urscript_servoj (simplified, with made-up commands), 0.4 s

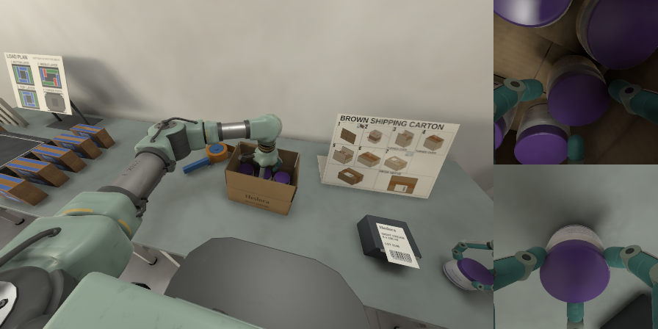R joints 80 87 -93 98 115 -92 -59, 363 -562 67, 0 0 -100, -12 99 0, 59, tips 0 -39 146, 32 18 146, -32 18 146. L joints 81 18 -87 84 106 -103 -25, 573 61 78, 14 0 -99, 54 84 8, 70, tips 0 43 147, 38 -21 146, -37 -21 146. Torso joints 315. Base. Head 14 45. Camera 105 17 591, 68 18 -71, 25 -97 0
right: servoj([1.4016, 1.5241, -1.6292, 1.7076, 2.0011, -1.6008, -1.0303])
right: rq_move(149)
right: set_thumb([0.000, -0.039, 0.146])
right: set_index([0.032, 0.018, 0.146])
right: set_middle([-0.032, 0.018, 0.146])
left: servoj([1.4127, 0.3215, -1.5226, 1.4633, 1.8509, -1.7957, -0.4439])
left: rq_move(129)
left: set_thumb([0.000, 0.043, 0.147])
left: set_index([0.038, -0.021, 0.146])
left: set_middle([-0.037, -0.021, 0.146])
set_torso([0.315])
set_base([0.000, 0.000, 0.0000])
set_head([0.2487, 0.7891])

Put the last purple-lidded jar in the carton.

right: servoj([1.4565, 1.5404, -1.5680, 1.7286, 2.0833, -1.7512, -0.9663])
right: rq_move(177)
right: set_thumb([0.000, -0.031, 0.144])
right: set_index([0.021, 0.012, 0.143])
right: set_middle([-0.021, 0.012, 0.143])
left: servoj([1.5948, 0.3448, -1.5280, 1.5414, 2.0687, -1.9020, -0.3438])
left: rq_move(128)
left: set_thumb([0.000, 0.044, 0.147])
left: set_index([0.038, -0.021, 0.147])
set_base([0.000, 0.000, 0.0001])
